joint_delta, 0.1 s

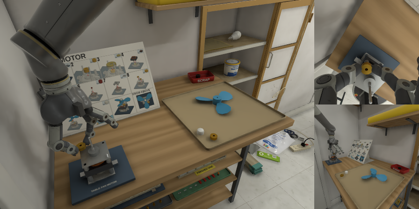R joints -48 72 -7 51 -11 67 81, 573 521 112, 0 0 -100, 54 -84 0, 20, tips 0 -23 175, 30 111 168, 0 20 177, -30 110 168. Torso joints 903. Base. Camera 117 463 488, 78 -32 -55, -41 -91 -5

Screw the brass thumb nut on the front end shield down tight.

R478503449500557505730485t500513495i500492504m500480492r500492505 B500500500
